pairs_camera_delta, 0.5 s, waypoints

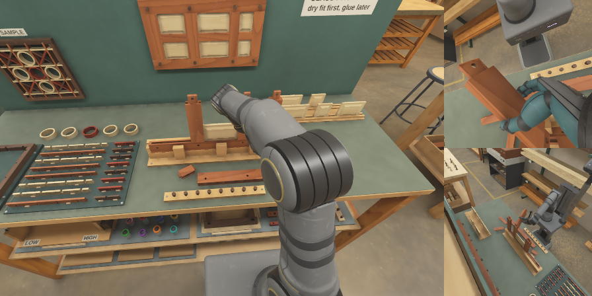R 164 -16 626, 88 1 48, -16 94 28, 51, tips 13 6 104, 20 70 106, 6 69 105. Base. Head -5 48. Camera 1493, 0 -67 -74

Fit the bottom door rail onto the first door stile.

position x=-170 y=-21 z=-8 rotation rx=-12.8 ry=-9.1 rz=-43.6 grip=-15 thumb thumb_x=+1 thumb_y=+14 thumb_z=-1 index index_x=+0 index_y=-7 index_z=+0 middle middle_x=+0 middle_y=-8 middle_z=-1 | base forward=+0 left=+0 turn_left=+0.0 | head pan=-0.1 tilt=+0.0
